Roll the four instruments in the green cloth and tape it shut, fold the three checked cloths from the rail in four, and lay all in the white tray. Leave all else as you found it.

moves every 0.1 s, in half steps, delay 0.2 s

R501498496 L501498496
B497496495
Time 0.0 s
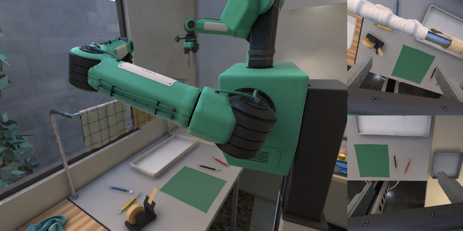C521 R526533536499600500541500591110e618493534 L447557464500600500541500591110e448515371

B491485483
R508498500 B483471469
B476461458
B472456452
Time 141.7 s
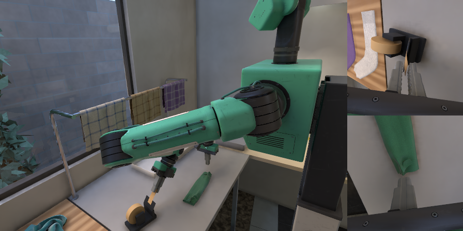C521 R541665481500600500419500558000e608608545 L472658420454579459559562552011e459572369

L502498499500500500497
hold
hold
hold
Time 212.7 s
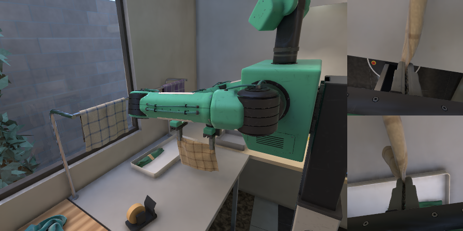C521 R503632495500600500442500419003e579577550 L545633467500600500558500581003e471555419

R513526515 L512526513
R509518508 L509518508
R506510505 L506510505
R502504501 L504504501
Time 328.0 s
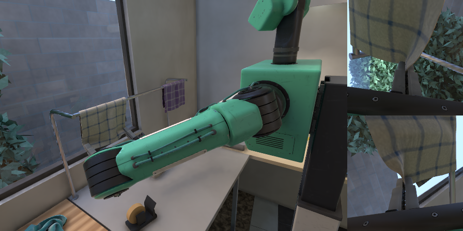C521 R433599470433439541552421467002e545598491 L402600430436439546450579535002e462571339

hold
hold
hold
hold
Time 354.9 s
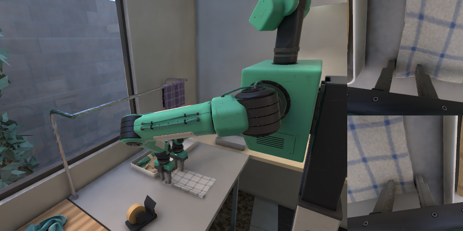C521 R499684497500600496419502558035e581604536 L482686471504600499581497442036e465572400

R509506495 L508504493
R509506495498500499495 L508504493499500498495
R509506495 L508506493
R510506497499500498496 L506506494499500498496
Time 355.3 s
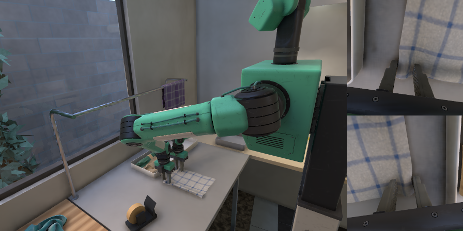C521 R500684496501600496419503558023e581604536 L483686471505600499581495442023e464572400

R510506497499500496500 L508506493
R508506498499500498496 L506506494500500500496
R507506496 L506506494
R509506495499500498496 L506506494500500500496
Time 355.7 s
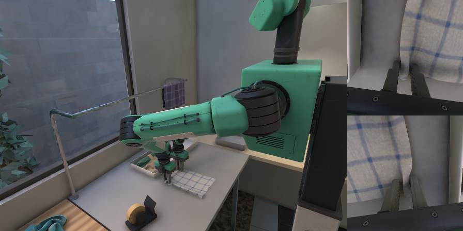C521 R501684496502600495419505558015e582605536 L484686470506600499581494442016e464572399

R509506495 L506506492
R508506498500500500497 L506506492498500501495
R510506497 L506504492
R508506498500500500495 L506504494500500500494
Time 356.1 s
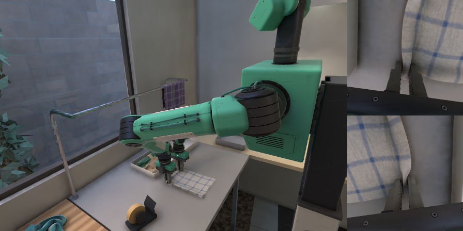C521 R502684495503600495419505558007e582605536 L485686470506600499581495442012e464572399

R508506498 L506506494500500500494
R508506498
hold
L503506495
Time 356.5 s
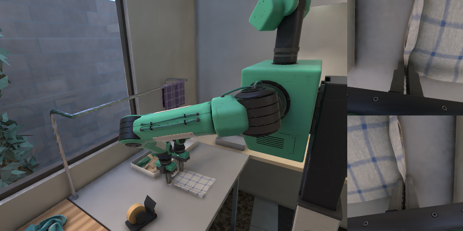C521 R502684494502600494419505558003e583605536 L486686469506600499582495442005e464572399

L503506495500500500490
hold
hold
R504504501 L503502495
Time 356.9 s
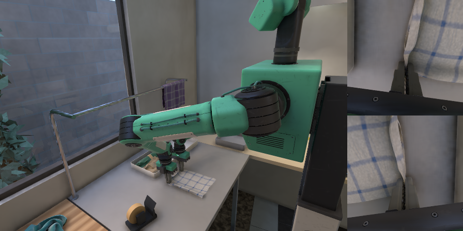C521 R503684494502600494419505558003e583605536 L486686469506600499582495442003e464572399

R504498501 L501496496
R504488501502498499500 L499486496499502502500
R502478501504498501500 L499474498
R500470500 L502468499501500504500
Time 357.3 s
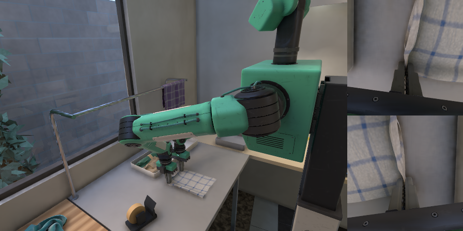C521 R503684494502600494419505558003e583605536 L486685469506600499581495442003e464572398

R500468500503500503500 L502466499504500505500
R500466500504500505500 L500468500504500505500
R500468500504500505500 L500468500504500505500
R498468501504500505500 L500468500504500505500e496476499
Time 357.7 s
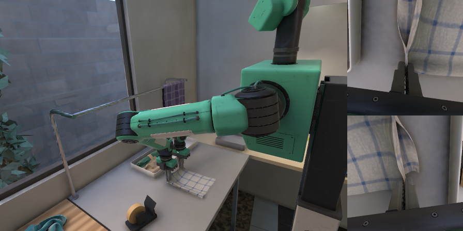C521 R503678495501600497418502558003e583603538 L486679469503600500581498442003e462568397

R498470501504500505500 L500470500504500505500
R500478500 L500478500
R502486499502500501500 L500486500501500502500
hold
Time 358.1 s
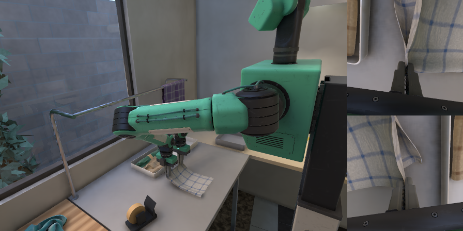C521 R502671495497600500418498558003e584600540 L485672469499600503581502442003e461562396

hold
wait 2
R502502499 L502500499
R500506500 L500504500
R498514501498500501500 L500512500
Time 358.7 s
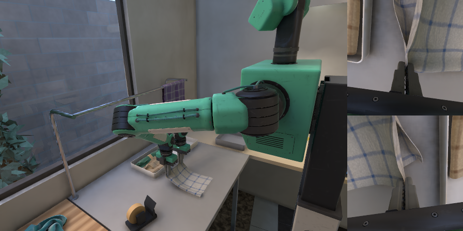C521 R502670495497600501418497558003e584600541 L485671469499600503581502442003e461561396

R498520501 L498516501
R498522501 L498518501
R498524501499500498500 L496518501499500498500
R496524501 L497520503
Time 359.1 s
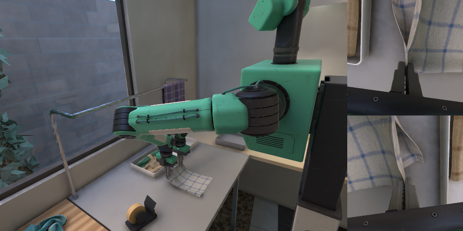C521 R502673495497600500418498558003e584601540 L485674470499600503581502442003e461563396

R496524501498502501500 L499518502
R499524502498502501500 L499518502
R499522502498500499510 L498516501499500498500
R496514501499500498507 L498512501
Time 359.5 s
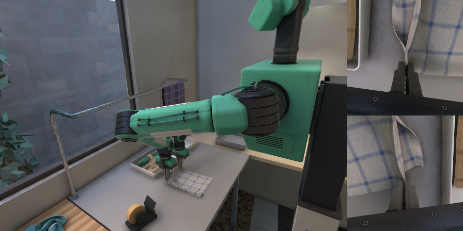C521 R501678496498600499418499558003e583603538 L484678470500600502581501442003e462567397

R494504502500500500510
R496498501
R497496503501500502511
R496498501
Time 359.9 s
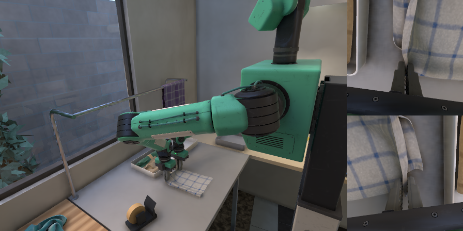C521 R499682496499600498419500558019e582604536 L483681471502600502581500442003e463569398

R494498502500500500511
R496498501499500498500
R497498503499500498509
R496500501499500498500
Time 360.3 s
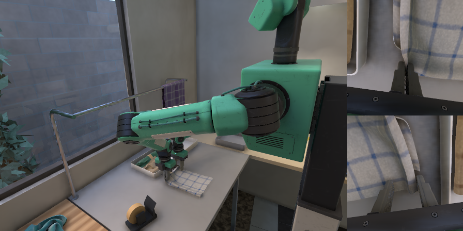C521 R499682497498600498419500558040e582604536 L483681471501600502581500442003e463569398

R496500501498500499504
hold
R500500500
hold
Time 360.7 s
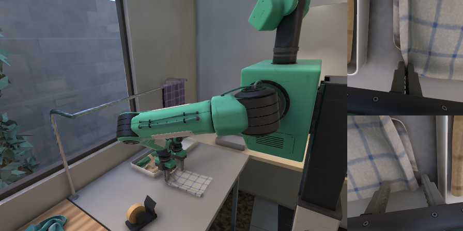C521 R497682498500600497419502558054e581604535 L483681471501600502581500442003e463569398

hold
hold
R501494498
R501490496
R500484492496500501500
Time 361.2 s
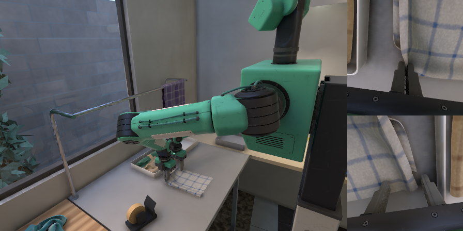C521 R497683498500600496419502558054e581604535 L483681471501600502581500442003e463569398

R500482487494500502500
R496488480492500502500
R494494473489500505500e496502495
R491498471489500505500
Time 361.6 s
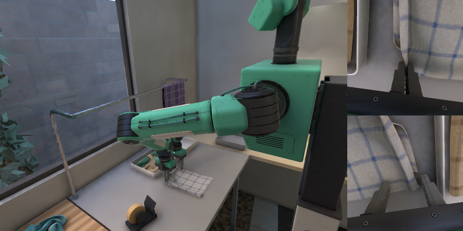C521 R497680496499600494419503558054e581604536 L483681471501600502581500442003e463569398

R492498473489502505500
R495506476491502505500
R497510484495500504500
R497510490
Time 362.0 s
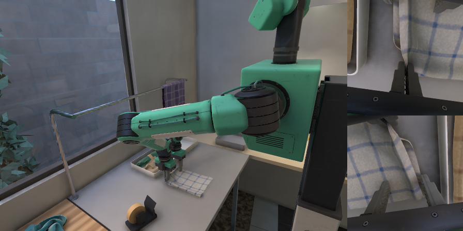C521 R495680491496599486419505558054e581605535 L483681471501600502581500442003e463569398

R501508496
R502506499
hold
R502498499
